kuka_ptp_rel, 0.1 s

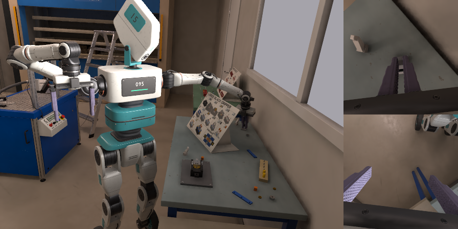R joints 17 118 11 121 -52 99 -148, 284 -370 325, 0 0 -100, 0 100 0, 128. L joints 92 90 -119 50 -90 63 72, 244 833 26, -9 30 -95, 96 29 0, 11. Torso joints 404. Base. Camera 1261 -598 678, -76 56 -33, 58 82 6

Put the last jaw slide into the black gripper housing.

R: PTP_REL {A1 -0.14, A2 0.05, A3 0.06, A4 -0.06, A5 0.00, A6 -0.05, A7 -0.03}
L: PTP_REL {A1 1.52, A2 0.65, A3 2.34, A4 1.44, A5 -2.81, A6 3.13, A7 -0.45}
L: GRIP(0.0)
